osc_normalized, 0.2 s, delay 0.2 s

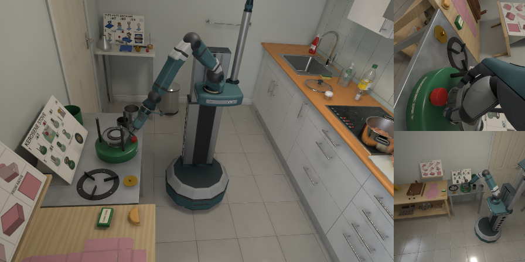R 388 -505 129, -19 -36 -91, 89 -47 0, 31, tips 15 15 124, 15 78 126, 7 43 74. Base. Camera 1567 -424 1070, -77 18 -61, 15 98 10

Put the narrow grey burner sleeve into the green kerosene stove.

[-0.129, 0.135, 0.009, 0.022, -0.016, -0.042, -0.29, 0.000, 0.000, 0.000, 0.000, 0.000, 0.000, 0.000, 0.000, 0.000, 0.000, 0.000, 0.000]
